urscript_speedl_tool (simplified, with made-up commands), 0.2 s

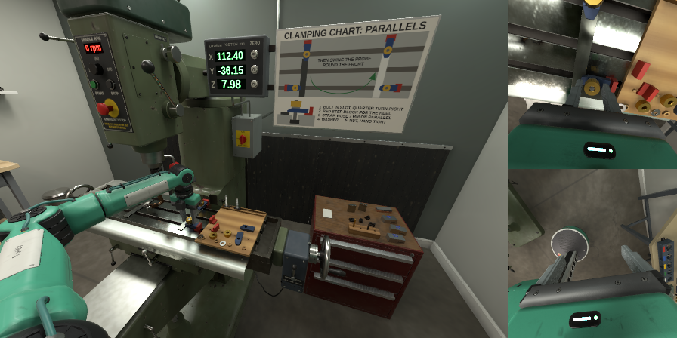R 539 173 -30, 0 100 0, 85 0 -53, 110. L -272 513 629, 0 100 1, 96 0 -28, 38. Base. Head 32 24. Camera 553, 0 41 91, 100 0 0

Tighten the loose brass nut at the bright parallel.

right: speedl(in_tool([0.000, 0.000, 0.000, 0.00, 0.00, 0.00]), a=5)
right: rq_move(0)
left: speedl(in_tool([0.000, 0.000, 0.000, 0.00, 0.00, 0.00]), a=5)
left: rq_move(153)
set_base([0.000, 0.000, 0.00])
set_head([0.00, 0.00])
